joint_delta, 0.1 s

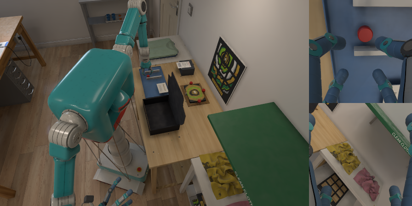R joints 0 38 50 117 -63 87 -126, 338 -414 386, 57 82 -10, 82 -58 -5, 126, tips 0 -73 123, 72 0 123, 0 72 123, -72 0 123. L joints 6 121 -83 137 -152 23 143, 79 535 77, 2 10 -100, 27 96 10, 52, tips 0 33 123, 33 0 123, 0 -33 123, -33 0 123. Torso joints 515. Base. Camera 453 -502 1058, -18 59 -78, 96 29 0

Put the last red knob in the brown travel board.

L498498503496506500494498t500498500i498500500m500502500r502500500 B500500500
